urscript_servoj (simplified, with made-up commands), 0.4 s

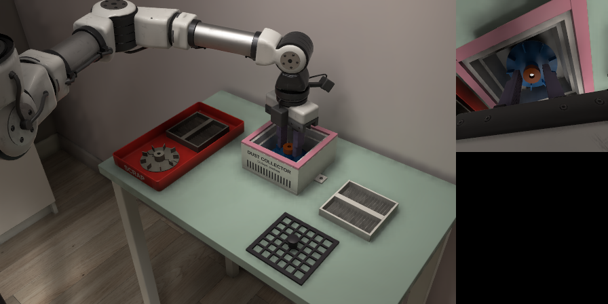R joints -38 90 96 95 90 84 -57, 768 -90 52, -1 0 -100, 0 -100 0, 35. Torso joints 618. Base. Camera 169 -662 674, 48 63 -61, 78 -63 -5
servoj([-0.6572, 1.5712, 1.6790, 1.6573, 1.5762, 1.4675, -1.0016])
rq_move(174)
set_torso([0.618])
set_base([0.000, 0.000, 0.0000])

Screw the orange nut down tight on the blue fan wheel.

servoj([-0.6571, 1.5474, 1.6644, 1.6551, 1.5981, 1.4863, -1.7122])
set_torso([0.621])
